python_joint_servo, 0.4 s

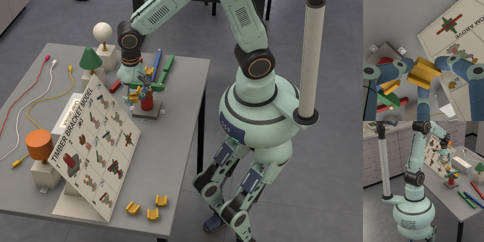R joints 23 8 113 5 49 -2, 376 -160 177, 2 0 -100, 91 -42 2, 34, tips 0 -23 146, 23 13 146, -22 13 146. Torso joints 249. Base. Camera 955 967 1225, -42 -60 -68, -82 58 -1
arm.servo_j([0.406, 0.140, 1.979, 0.094, 0.855, -0.032])
arm.gripper.move(0.034)
arm.move_thumb(0.000, -0.023, 0.146)
arm.move_index(0.023, 0.013, 0.146)
arm.move_middle(-0.022, 0.013, 0.146)
torso.move(0.249)
base.move(0.000, 0.000, 0.000)

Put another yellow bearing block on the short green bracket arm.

arm.servo_j([0.664, 0.130, 1.915, 0.123, 0.956, -0.041])
arm.gripper.move(0.020)
arm.move_thumb(0.000, -0.018, 0.144)
arm.move_index(0.016, 0.009, 0.143)
arm.move_middle(-0.014, 0.009, 0.143)
